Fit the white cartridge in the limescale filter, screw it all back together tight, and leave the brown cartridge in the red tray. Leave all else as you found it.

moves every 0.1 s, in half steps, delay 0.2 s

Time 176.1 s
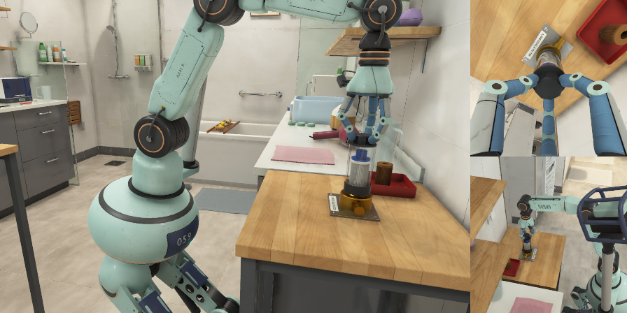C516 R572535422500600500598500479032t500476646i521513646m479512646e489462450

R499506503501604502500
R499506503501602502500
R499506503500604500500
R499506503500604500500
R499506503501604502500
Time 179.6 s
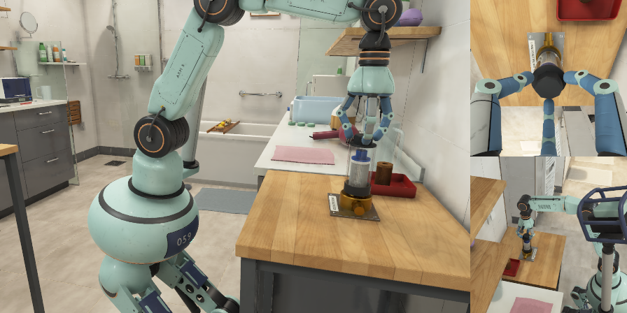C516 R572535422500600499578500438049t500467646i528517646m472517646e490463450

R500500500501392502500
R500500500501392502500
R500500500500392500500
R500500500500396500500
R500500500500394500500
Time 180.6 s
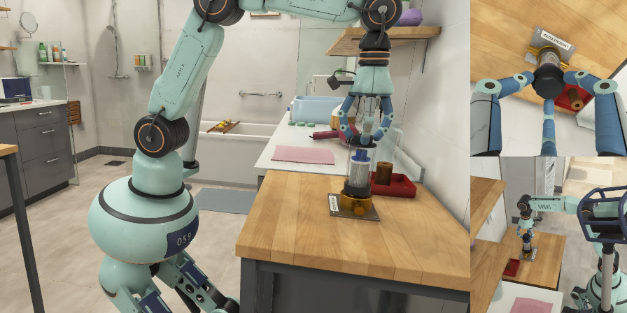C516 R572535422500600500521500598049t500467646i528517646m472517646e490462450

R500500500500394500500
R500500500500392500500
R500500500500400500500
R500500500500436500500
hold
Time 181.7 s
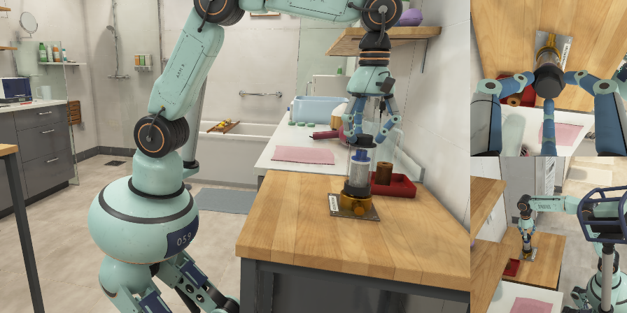C516 R572535422500600500417500556046t500469646i527516646m473516646e490463450

R500500500500506500500t500504500i497498500
Rt500504500i497498500m503498500
R500500500500504500500t500499500i496497500
R500500500500510500500t500501500i500499500m499500500
R500500500500528500500t500509497i489494495m510494496
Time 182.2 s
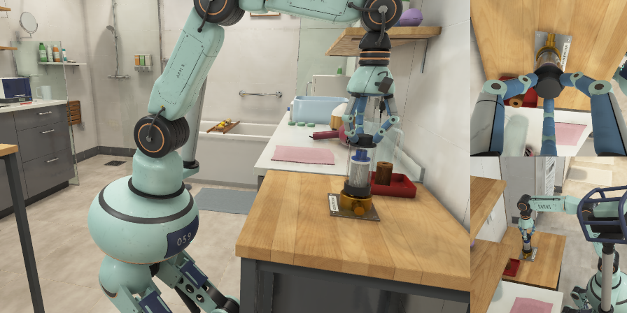C516 R573535422500600500419500559037t500474647i523513647m477514646e490463450

R500500500500550500500t500518493i479489489m520488490
R500502500500574500500
R500500500500594500500
R500500500500600500500t500516493i478489489m519487490
R500500500500604500500t500518492i477489488m521486489
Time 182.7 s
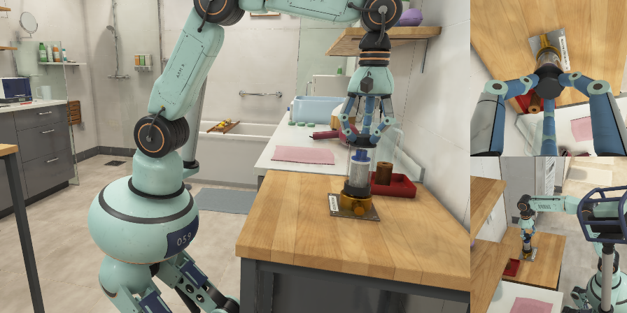C516 R572535422500600500454500589033t500476646i521512646m479513646e490463450

R500500500500602500500t500520490i474487485m523485486
R500500500500602500500t500522489i472486483m526483484
R500500500500604500500
R501500502500604500500
R500500500500604500500
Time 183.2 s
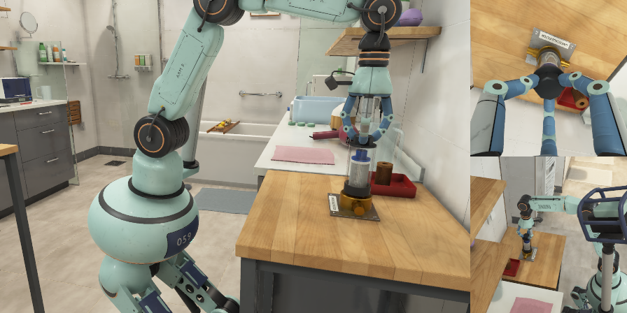C516 R572535422500600500548500588032t500476646i521512646m479513645e489462450

R500500500500604500500
R502500499500604500500
R502500499500602500500
R502500499500602500500
R502500499500602500500
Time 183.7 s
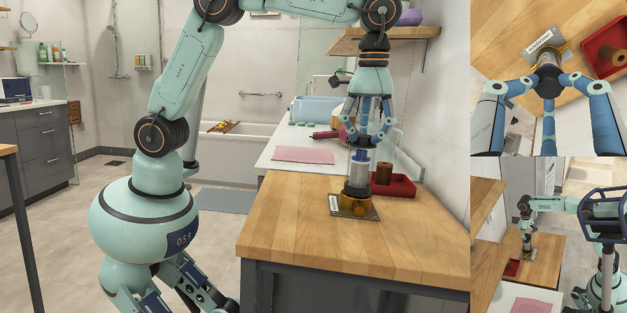C516 R572535422500600500600500509032t500476646i521511646m479513645e490462450

R499500498500604500500
R499500498500604500500i471487483m525483484
R499500498500602500500
R499500498500604500500
R499500498500602500500
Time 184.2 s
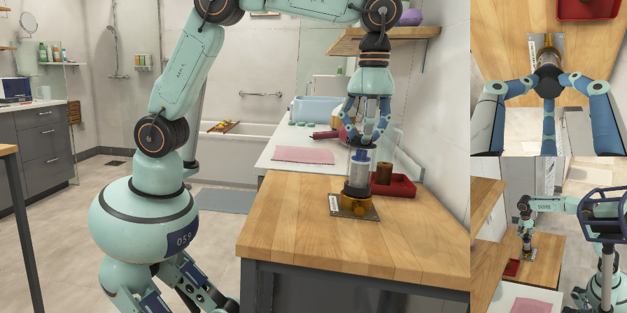C516 R572536422500600500563500422032t500476646i521512646m479513645e490463450

R499500498500604500500
R499500498500604500500
R499500498500602500500
R499500498500604500500
R497500499500602500500
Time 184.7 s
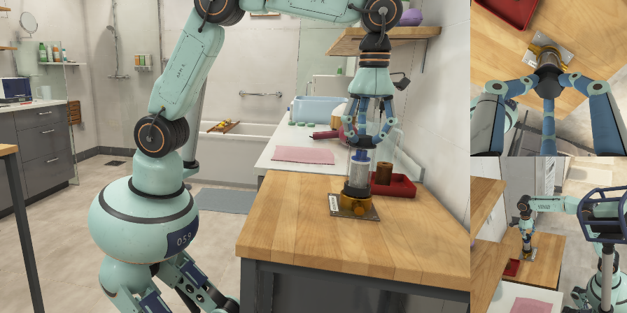C516 R573536422500600500471500404032t500476646i521512646m479513645e490463450

R497500499500604500500
R497500499501604502500i471488483m525483484
R498500501501604502500
R498500501500596500500
R498500501500560500500
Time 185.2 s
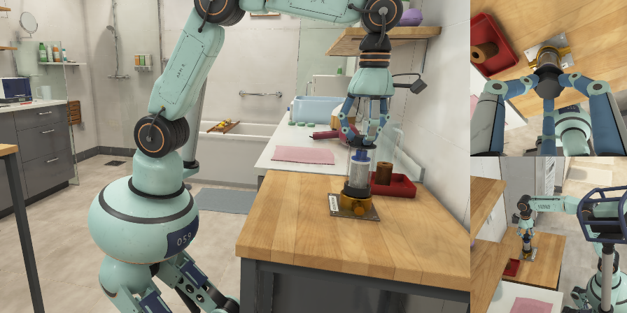C516 R573536422500600501405500470032t500476646i521512646m478513645e490463450

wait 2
R498500501500500500500
hold
Rt500516493i478490489m520487489
R498500501500498500500t500506498i492497497m507495497
R498500501500496500500t500499500i501501500m499500500
R498500501498492501500t500497500i503502500m498502500
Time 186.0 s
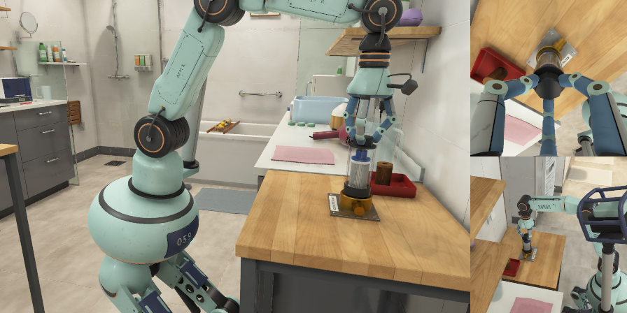C516 R573536422500600500400500507032t500476646i520512646m478512645e490463450

R499500503498482501500t500496500i504503500m496503500
R499500503500448500500t500494500i506503500m495504500
R500500500500414500500m497502500
R500500500500402500500m498501501
R500500500500400500500i501501501
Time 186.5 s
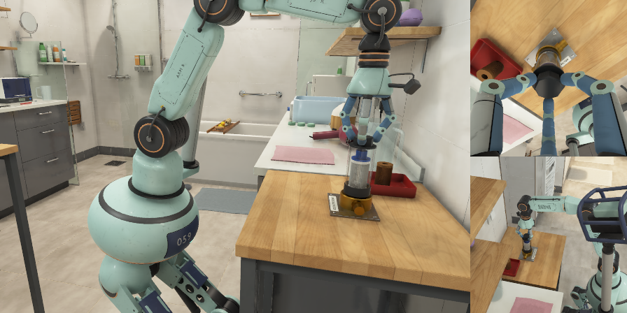C516 R572536422500600500401500486043t500471646i525515646m474515646e489462450

R500500500500398500500
R500500500500396500500
R500500500500396500500
R500500500500398500500
R500500500500398500500
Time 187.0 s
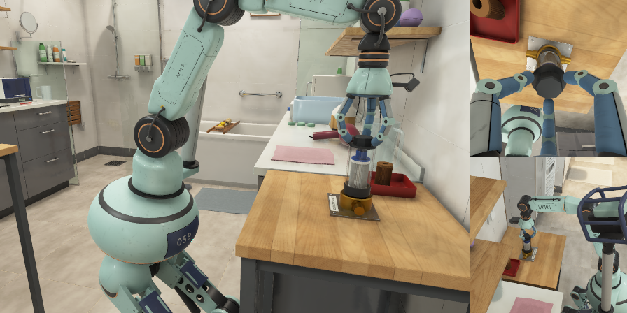C516 R572536422500600500455500411049t500468646i528517647m472516647e489462450

R500500500500398500500
R500500500500398500500
R500500500500398500500
R500500500501398502500
R500500500501400502500
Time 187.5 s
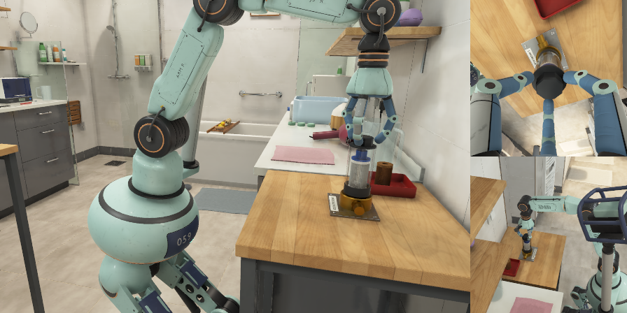C516 R572536422500600500548499412049t500468646i528517647m472516647e489462450

R502500499500398500500
R500500500500396500500
R500500500500398500500
R500500500500398500500
R500500500500396500500
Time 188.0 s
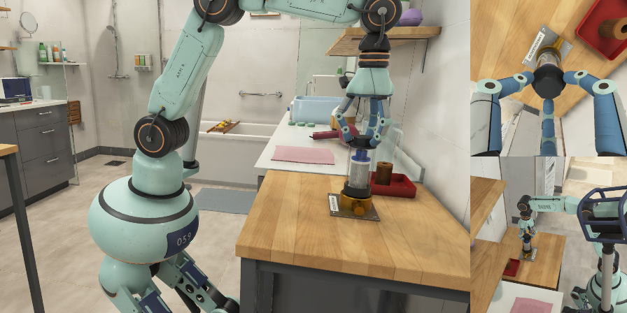C516 R572536422500600500600500491049t500468646i528517647m472516647e490463450

R500500500500398500500
R500500500500400500500
R500500500500400500500
R500500500500398500500
R500500500500398500500
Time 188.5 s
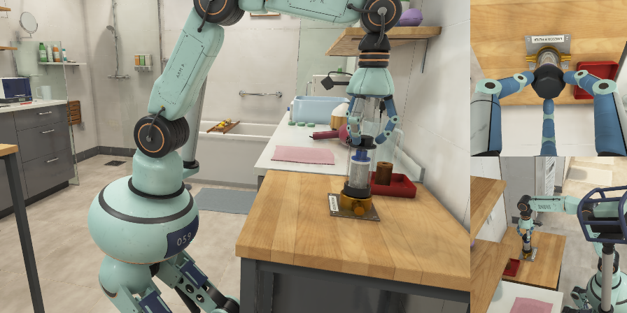C516 R572536422500600500564500577049t500468646i528517647m472516647e490463450

R500500500500398500500
R500500500500396500500
R500500500500396500500
R500500500500404500500
R500500500500442500500
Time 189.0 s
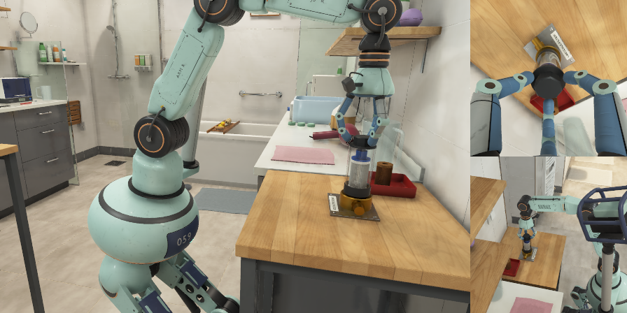C516 R572536422500600500473500596049t500468646i528517647m472516647e490463450

R500500500500480500500
hold
hold
R500500500500502500500t500504500i495497500m505498500
R500500500500504500500
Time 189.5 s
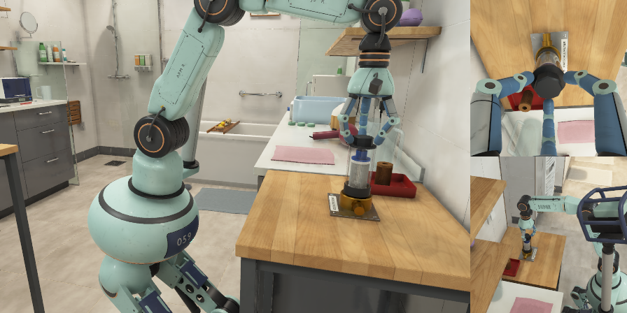C516 R572536422500600500432500574049t500468646i528517647m472516647e490463450

R500500500500506500500t500504500i495497500m505497500
Rt500504501i495497500m504497500
R500500500500504500500t500504501i495497500m504497500
R500500500500504500500t500505500i499499500m502499500
R500500500500506500500t500508497i489493495m511494496
